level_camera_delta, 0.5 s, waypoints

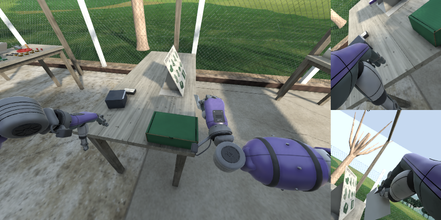R 153 289 352, 0 44 90, 0 -90 44, 0, tips 16 43 124, 22 50 126, 5 45 122, -12 48 120. L -276 374 257, -1 100 -4, -21 -4 -98, 96, tips 15 12 123, 21 -105 125, 4 -106 125, -12 -106 122. Base. Head 0 43. Camera 1291, 0 68 73, 100 0 0

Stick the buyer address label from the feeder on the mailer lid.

R500500500500501500500t504518493i496482492m500499499r500500500 L500500500t500500500i500498499m500500500 B511554445
